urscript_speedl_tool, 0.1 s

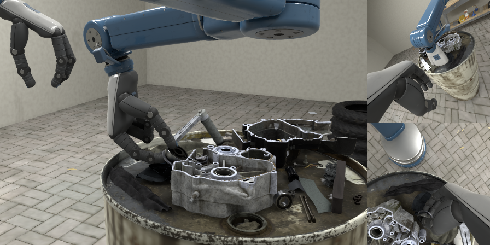R -41 304 878, 80 56 -20, -54 83 14, 16, tips 22 49 176, 33 88 178, 8 86 178, -14 61 79, -31 59 72. L -340 172 1005, 0 100 -1, -99 0 -10, 38, tips 21 -37 177, 30 -96 178, 6 -97 178, -18 -97 173, -39 -100 155. Camera 366, 0 27 96, 100 0 0

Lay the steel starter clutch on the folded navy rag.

speedl(in_tool([0.002, 0.018, 0.010, 0.00, 0.00, 0.00]), a=5) # right
rq_move(252) # right
set_thumb([0.000, 0.000, 0.000]) # right
set_index([0.000, 0.000, 0.000]) # right
set_middle([0.000, 0.000, 0.000]) # right
set_ring([0.000, 0.000, 0.000]) # right
set_little([0.000, 0.000, 0.000]) # right
speedl(in_tool([0.000, 0.000, 0.000, 0.00, 0.00, 0.00]), a=5) # left
rq_move(185) # left
set_thumb([0.000, 0.000, 0.000]) # left
set_index([0.000, 0.000, 0.000]) # left
set_middle([0.000, 0.000, 0.000]) # left
set_ring([0.000, 0.000, 0.000]) # left
set_little([0.000, 0.000, 0.000]) # left
